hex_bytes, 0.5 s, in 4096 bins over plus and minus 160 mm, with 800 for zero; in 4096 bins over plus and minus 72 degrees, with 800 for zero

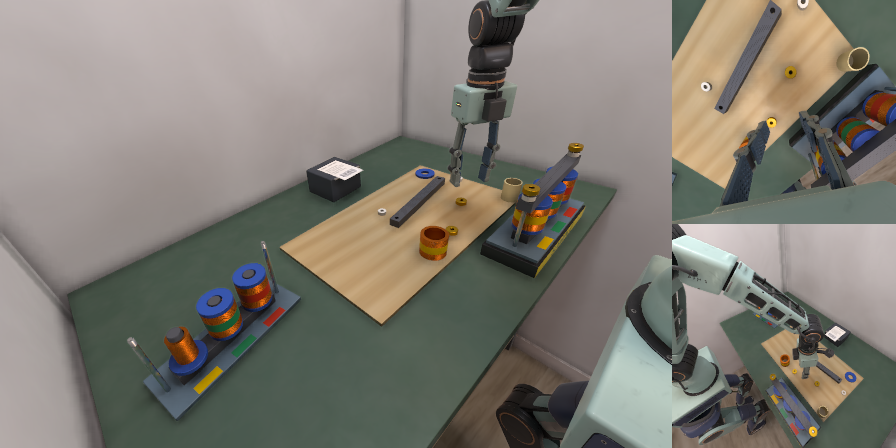R 263 335 634, 0 100 -1, 98 1 18, 55. Base. Camera 1276, -5 57 82, 100 9 0

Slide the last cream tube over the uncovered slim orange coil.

A3ED8D8AB8058097EB9A1800800800
